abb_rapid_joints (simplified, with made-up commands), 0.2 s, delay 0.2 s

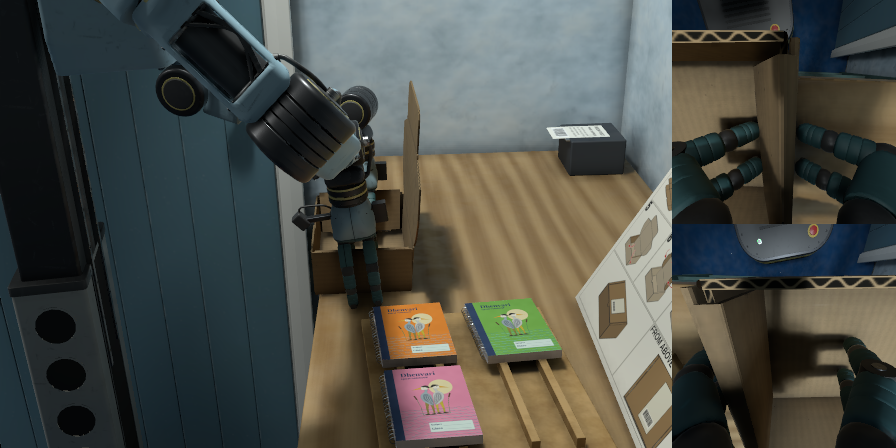R joints 44 24 -95 93 37 -71 0, 352 -52 15, 13 -1 -99, 15 99 1, 112, tips 18 -66 131, 19 67 131, -19 66 131, -19 -66 131. L joints 1 9 -23 91 10 -88 -76, 380 148 8, 0 -3 -100, 16 99 -3, 29, tips 19 18 109, 19 -27 112, -19 -26 111, -19 18 109. Torso joints 870. Base. Camera 189 -1175 610, 10 91 -40, 99 -13 -5
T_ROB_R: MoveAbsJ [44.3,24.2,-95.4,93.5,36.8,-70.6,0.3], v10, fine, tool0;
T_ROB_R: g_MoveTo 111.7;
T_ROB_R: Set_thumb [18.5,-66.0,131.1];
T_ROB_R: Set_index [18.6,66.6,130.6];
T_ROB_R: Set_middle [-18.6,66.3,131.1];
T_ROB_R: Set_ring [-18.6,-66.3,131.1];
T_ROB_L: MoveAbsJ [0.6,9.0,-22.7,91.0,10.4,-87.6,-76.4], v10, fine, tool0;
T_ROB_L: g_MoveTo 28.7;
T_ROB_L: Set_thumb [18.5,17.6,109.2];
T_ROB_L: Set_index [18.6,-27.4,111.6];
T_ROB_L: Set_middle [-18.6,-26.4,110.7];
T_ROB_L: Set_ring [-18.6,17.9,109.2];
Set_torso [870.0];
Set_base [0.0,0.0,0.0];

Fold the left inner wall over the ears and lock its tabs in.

T_ROB_R: MoveAbsJ [44.1,23.0,-96.0,91.9,36.2,-71.5,0.6], v40, fine, tool0;
T_ROB_R: g_MoveTo 102.8;
T_ROB_R: Set_thumb [18.6,-65.3,130.8];
T_ROB_R: Set_index [18.6,56.7,133.8];
T_ROB_R: Set_middle [-18.6,66.6,131.2];
T_ROB_R: Set_ring [-18.6,-65.7,130.9];
T_ROB_L: MoveAbsJ [-0.4,10.1,-18.4,91.2,18.4,-85.9,-81.2], v100, fine, tool0;
T_ROB_L: g_MoveTo 0.0;
T_ROB_L: Set_thumb [18.5,4.3,98.5];
T_ROB_L: Set_index [18.6,-2.0,94.6];
T_ROB_L: Set_middle [-18.6,-2.3,93.7];
T_ROB_L: Set_ring [-18.6,-1.6,93.4];
